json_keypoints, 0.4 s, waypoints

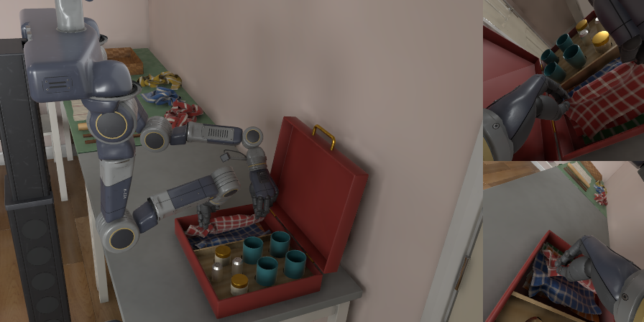R 350 -79 87, 0 0 -100, 0 100 0, 0, tips 15 37 125, 25 46 124, 8 50 127, -10 43 56, -22 42 51. L 528 -80 87, 0 0 -100, 0 100 0, 0, tips 18 -46 122, 23 -59 126, 6 -52 123, -10 -43 56, -22 -42 51. Base. Camera -70 -1224 952, 37 80 -47, 92 -39 5
{"right": {"points": [349.4, -79.1, 207.0, 349.5, -88.6, 87.0, 349.5, -68.6, 87.0], "thumb": [14.7, 37.4, 125.3], "index": [25.0, 45.8, 124.1], "middle": [7.6, 50.3, 126.9], "ring": [-10.0, 43.2, 55.7], "little": [-21.8, 41.6, 51.1]}, "left": {"points": [528.7, -80.0, 206.7, 528.5, -69.6, 86.7, 528.5, -89.6, 86.6], "thumb": [17.9, -45.6, 121.8], "index": [23.1, -58.6, 125.9], "middle": [6.2, -52.4, 123.4], "ring": [-9.9, -42.7, 56.0], "little": [-21.8, -41.6, 51.2]}, "base": [0.0, 0.0, 0.000]}

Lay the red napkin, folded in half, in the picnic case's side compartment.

{"right": {"points": [349.4, -105.6, 190.5, 349.5, -115.6, 70.5, 349.5, -95.6, 70.5], "thumb": [18.5, 69.8, 110.4], "index": [18.9, 35.3, 119.3], "middle": [3.8, 33.4, 116.8], "ring": [-10.1, 43.5, 55.6], "little": [-21.4, 41.4, 51.5]}, "left": {"points": [528.3, -106.0, 190.2, 528.5, -95.9, 70.2, 528.5, -115.9, 70.2], "thumb": [18.3, -65.1, 112.1], "index": [20.5, -42.3, 119.3], "middle": [5.4, -43.4, 118.4], "ring": [-10.2, -42.4, 56.1], "little": [-21.1, -41.1, 51.4]}, "base": [-0.1, 0.1, 0.000]}
